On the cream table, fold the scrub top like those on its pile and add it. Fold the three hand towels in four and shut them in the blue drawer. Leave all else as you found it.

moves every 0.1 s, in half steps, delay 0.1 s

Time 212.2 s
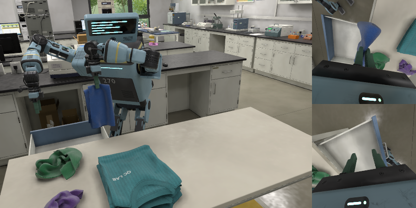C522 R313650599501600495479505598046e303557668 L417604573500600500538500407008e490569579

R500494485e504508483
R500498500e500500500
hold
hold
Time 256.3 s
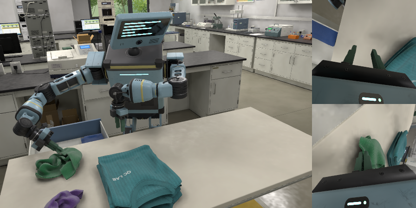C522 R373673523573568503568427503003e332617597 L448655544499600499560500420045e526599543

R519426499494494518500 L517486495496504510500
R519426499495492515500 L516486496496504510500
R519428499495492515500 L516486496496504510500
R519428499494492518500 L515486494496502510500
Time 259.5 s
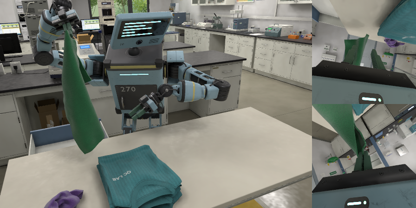C522 R407531521531558424594472517003e346559585 L466631529420550467538500408045e584611565

hold
hold
R502500499
R502500499
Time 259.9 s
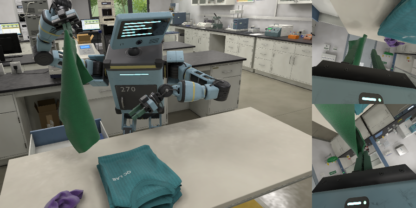C522 R406531521531557424594472517003e346559585 L465631529420550467538500408045e584611565

hold
hold
hold
hold
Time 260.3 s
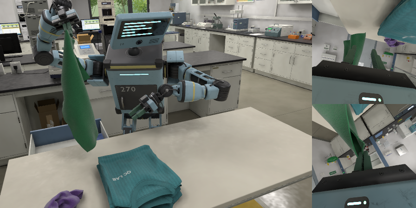C522 R407531521531558424594472517003e346559585 L465631529420550467538500408045e584611565

hold
hold
hold
hold
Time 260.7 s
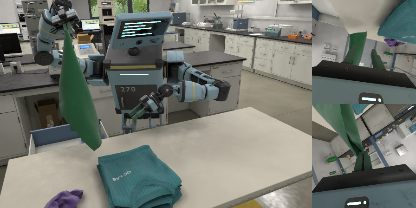C522 R407531521531558424594472517003e346559585 L465631529420550467538500408045e584611565

hold
hold
hold
hold
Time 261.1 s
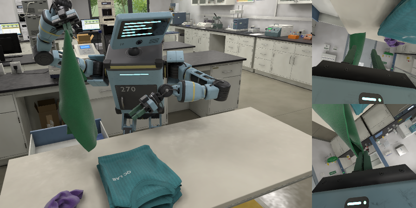C522 R407531521531558424594472517003e346559585 L465631529420550467538500408045e584611565

hold
hold
hold
hold
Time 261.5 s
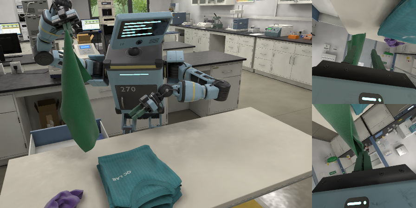C522 R407531521531558424594472517003e346559585 L465631529420550467538500408045e584611565

hold
hold
hold
hold
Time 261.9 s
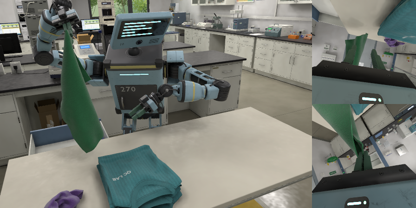C522 R407531521531558424594472517003e346559585 L465631529420550467538500408045e584611565

hold
hold
hold
hold
